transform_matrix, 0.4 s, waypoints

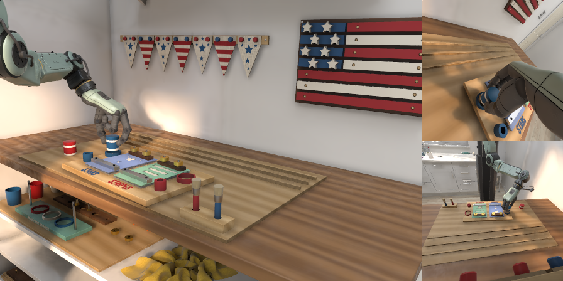R 454 370 80, 0 -1 -100, 81 -59 0, 33, tips 19 30 148, 31 81 150, 8 82 150, -14 51 67. Base. Camera 192 -825 380, 45 86 -24, 89 -45 2
matrix: 0.586 0.810 0.000 0.454 0.810 -0.586 -0.008 0.370 -0.007 0.005 -1.000 0.080; gripper: 0.033; thumb: 0.019 0.030 0.148; index: 0.031 0.081 0.150; middle: 0.008 0.082 0.150; ring: -0.014 0.051 0.067
base: 0.000 0.000 0.000

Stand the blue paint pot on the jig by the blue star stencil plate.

matrix: 0.586 0.810 0.002 0.454 0.810 -0.586 -0.015 0.371 -0.011 0.010 -1.000 0.074; gripper: 0.018; thumb: 0.020 0.039 0.147; index: 0.031 0.076 0.149; middle: 0.008 0.077 0.148
